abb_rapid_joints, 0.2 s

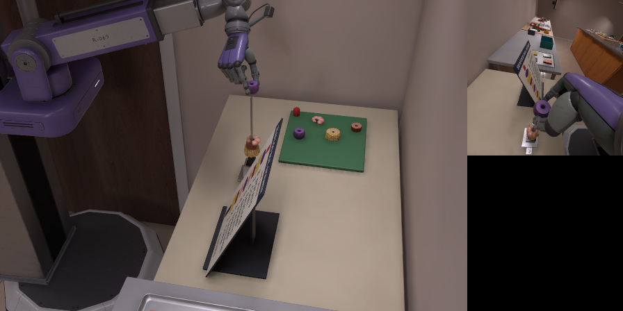R joints -7 103 90 -44 -99 118, 652 -66 303, 39 -15 -91, -36 -93 0, 15, tips 15 20 122, 15 67 123, 7 33 70, -8 29 65, -17 31 57. Torso joints 628. Base. Camera 804 -1246 1030, -13 77 -63, 99 15 -3
MoveAbsJ [-7.3,103.4,89.9,-43.9,-99.2,117.8], vmax, fine, tool0;
g_MoveTo 15.3;
Set_thumb [15.1,19.6,121.8];
Set_index [15.3,66.9,122.8];
Set_middle [7.2,32.7,69.9];
Set_ring [-7.8,28.8,64.6];
Set_little [-17.0,30.7,56.7];
Set_torso [628.3];
Set_base [0.0,0.0,0.0];

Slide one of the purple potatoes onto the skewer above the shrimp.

MoveAbsJ [-7.5,102.7,88.6,-44.4,-98.8,118.1], vmax, fine, tool0;
g_MoveTo 0.5;
Set_thumb [16.1,33.6,118.7];
Set_index [16.8,55.0,120.8];
Set_middle [7.1,32.8,69.9];
Set_ring [-8.1,28.2,64.3];
Set_little [-16.6,30.7,57.2];
Set_base [-0.2,-0.1,0.0];
